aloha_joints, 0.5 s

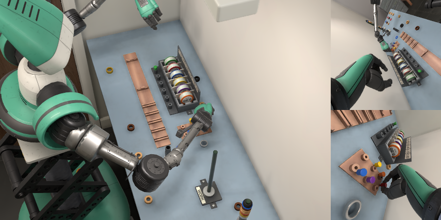R joints 65 52 -77 85 91 -32 -69, 597 -194 29, 47 -8 -88, 17 99 0, 1, tips 15 34 123, 17 56 125, 6 44 66, -9 40 58, -21 40 53. L joints 56 33 -15 96 80 -100 -70, 541 183 285, 40 -7 -91, 17 98 0, 16, tips 15 -25 124, 15 -68 126, 6 -44 74, -10 -40 66, -21 -39 60. Torso joints 243. Base. Camera -47 -1054 1540, 27 53 -80, 89 -46 0
[0.977, 0.569, -0.260, 1.674, 1.397, -1.753, -1.229, 0.16, 0.015, -0.025, 0.124, 0.015, -0.068, 0.126, 0.006, -0.044, 0.074, -0.010, -0.040, 0.066, -0.021, -0.039, 0.060, 1.137, 0.909, -1.351, 1.487, 1.592, -0.562, -1.211, 0.01, 0.015, 0.034, 0.123, 0.017, 0.056, 0.125, 0.006, 0.044, 0.066, -0.009, 0.040, 0.058, -0.021, 0.040, 0.053, 0.243, 0.000, 0.000, 0.000]

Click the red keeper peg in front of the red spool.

[0.978, 0.569, -0.260, 1.673, 1.397, -1.754, -1.229, 0.16, 0.015, -0.026, 0.124, 0.015, -0.068, 0.126, 0.006, -0.043, 0.074, -0.010, -0.040, 0.065, -0.021, -0.039, 0.060, 1.267, 0.923, -1.381, 1.664, 1.435, -0.639, -0.922, 0.00, 0.018, 0.060, 0.113, 0.021, 0.031, 0.112, 0.006, 0.045, 0.063, -0.010, 0.041, 0.057, -0.021, 0.042, 0.051, 0.243, 0.000, 0.000, 0.000]
